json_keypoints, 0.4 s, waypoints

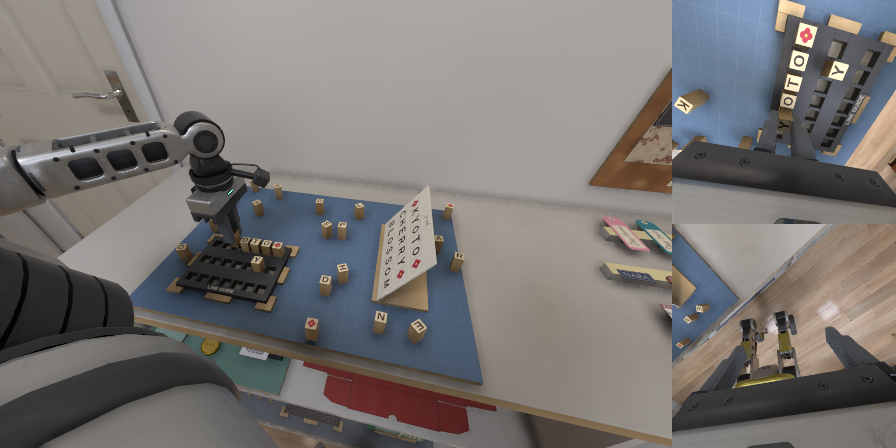R 290 -170 264, 0 0 -100, 0 -100 0, 110. L 299 466 65, 0 0 -100, -91 -42 0, 17. Base. Head 37 40. Camera 108 51 431, 61 46 -65, 60 -80 0
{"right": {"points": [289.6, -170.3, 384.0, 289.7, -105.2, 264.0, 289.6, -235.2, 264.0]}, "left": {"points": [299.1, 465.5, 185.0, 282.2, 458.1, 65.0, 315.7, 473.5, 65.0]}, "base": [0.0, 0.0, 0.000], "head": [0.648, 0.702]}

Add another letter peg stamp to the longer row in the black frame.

{"left": {"points": [299.8, 464.9, 182.4, 290.5, 461.0, 62.4, 308.6, 469.4, 62.4]}}
